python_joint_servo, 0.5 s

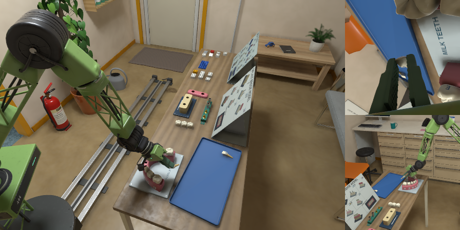R joints -1 37 125 31 -31 95, 864 -49 88, 69 -26 -68, -50 51 -70, 15. Torso joints 535. Base. Camera 779 -595 913, 11 73 -68, 99 -15 0
arm.servo_j([-0.020, 0.651, 2.182, 0.549, -0.544, 1.660])
arm.gripper.move(0.015)
torso.move(0.535)
base.move(0.000, 0.000, 0.000)

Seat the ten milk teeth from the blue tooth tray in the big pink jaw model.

arm.servo_j([-0.062, 0.581, 2.301, 0.508, -0.595, 0.857])
arm.gripper.move(0.000)
